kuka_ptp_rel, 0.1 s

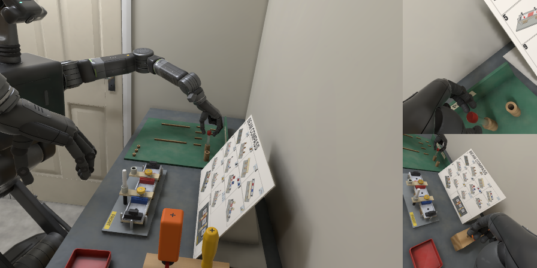R joints 108 57 -69 72 107 -92 -29, 518 -351 312, 0 0 -100, 64 77 0, 64, tips 14 7 124, 21 86 126, 4 87 126, -13 87 122, -27 89 109. L joints 110 55 -111 85 71 -59 53, 606 368 111, 0 0 -100, -97 -26 0, 29, tips 15 -25 125, 24 -68 126, 6 -69 125, -10 -41 66, -21 -39 59. Torso joints 266. Base. Camera 846 -651 593, -23 87 -43, 94 31 11

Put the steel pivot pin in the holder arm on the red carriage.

R: GRIP(64.0)
L: GRIP(21.9)
L: SET_thumb({thumb_x -0.1, thumb_y -6.0, thumb_z 0.0})
L: SET_index({index_x 0.0, index_y 6.6, index_z 0.0})
L: SET_middle({middle_x 0.0, middle_y 5.6, middle_z 0.0})
